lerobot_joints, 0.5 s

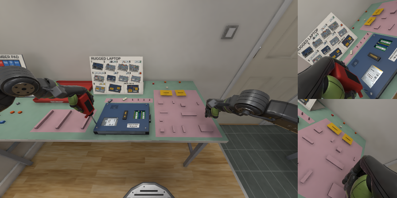R joints 86 79 -85 128 -119 68 -125, 431 -303 909, -1 0 -100, 100 -1 -1, 0, tips 21 44 80, 17 46 124, 6 43 75, -10 41 66, -23 39 59. L joints 73 79 -55 123 82 -73 26, 426 294 983, 0 -2 -100, -94 33 -1, 36, tips 15 -21 124, 22 -73 125, 4 -71 126, -12 -65 121, -28 -68 109. Torso joints 344. Base. Head 0 42. Camera 105 0 1320, 74 0 -67, 0 -100 0
{"right_j1.pos": 85.7, "right_j2.pos": 79.0, "right_j3.pos": -84.7, "right_j4.pos": 128.3, "right_j5.pos": -119.2, "right_j6.pos": 68.5, "right_j7.pos": -124.6, "right_grip.pos": 0, "right_thumb_x.pos": 21.1, "right_thumb_y.pos": 44.1, "right_thumb_z.pos": 80.2, "right_index_x.pos": 17.4, "right_index_y.pos": 46.3, "right_index_z.pos": 124.0, "right_middle_x.pos": 6.0, "right_middle_y.pos": 43.4, "right_middle_z.pos": 74.6, "right_ring_x.pos": -10.3, "right_ring_y.pos": 40.7, "right_ring_z.pos": 66.2, "right_little_x.pos": -22.5, "right_little_y.pos": 38.6, "right_little_z.pos": 59.4, "left_j1.pos": 73.0, "left_j2.pos": 78.9, "left_j3.pos": -55.3, "left_j4.pos": 123.2, "left_j5.pos": 82.3, "left_j6.pos": -72.5, "left_j7.pos": 25.5, "left_grip.pos": 37, "left_thumb_x.pos": 15.4, "left_thumb_y.pos": -21.5, "left_thumb_z.pos": 123.9, "left_index_x.pos": 21.7, "left_index_y.pos": -72.6, "left_index_z.pos": 125.4, "left_middle_x.pos": 4.2, "left_middle_y.pos": -71.5, "left_middle_z.pos": 126.0, "left_ring_x.pos": -12.5, "left_ring_y.pos": -65.0, "left_ring_z.pos": 121.4, "left_little_x.pos": -27.9, "left_little_y.pos": -67.8, "left_little_z.pos": 109.3, "t1.pos": 344.3, "forward.pos": 0.0, "left.pos": 0.0, "turn_left.pos": 0.0, "pan.pos": 0.0, "tilt.pos": 42.1}

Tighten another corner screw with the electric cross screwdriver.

{"right_j1.pos": 85.7, "right_j2.pos": 79.0, "right_j3.pos": -84.7, "right_j4.pos": 128.4, "right_j5.pos": -119.2, "right_j6.pos": 68.5, "right_j7.pos": -124.5, "right_grip.pos": 0, "right_thumb_x.pos": 21.5, "right_thumb_y.pos": 44.3, "right_thumb_z.pos": 81.0, "right_index_x.pos": 17.0, "right_index_y.pos": 48.2, "right_index_z.pos": 124.8, "right_middle_x.pos": 6.1, "right_middle_y.pos": 43.6, "right_middle_z.pos": 74.6, "right_ring_x.pos": -10.3, "right_ring_y.pos": 40.0, "right_ring_z.pos": 66.8, "right_little_x.pos": -22.5, "right_little_y.pos": 38.4, "right_little_z.pos": 60.1, "left_j1.pos": 72.8, "left_j2.pos": 80.8, "left_j3.pos": -54.7, "left_j4.pos": 125.0, "left_j5.pos": 83.9, "left_j6.pos": -72.3, "left_j7.pos": 25.2, "left_grip.pos": 21, "left_thumb_x.pos": 16.4, "left_thumb_y.pos": -61.5, "left_thumb_z.pos": 107.9, "left_index_x.pos": 20.3, "left_index_y.pos": -51.5, "left_index_z.pos": 119.2, "left_middle_x.pos": 4.5, "left_middle_y.pos": -54.6, "left_middle_z.pos": 120.0, "left_ring_x.pos": -12.0, "left_ring_y.pos": -62.2, "left_ring_z.pos": 120.4, "left_little_x.pos": -27.7, "left_little_y.pos": -68.1, "left_little_z.pos": 109.3, "t1.pos": 344.4, "forward.pos": -0.1, "left.pos": -0.2, "turn_left.pos": 0.0, "pan.pos": 0.0, "tilt.pos": 42.1}
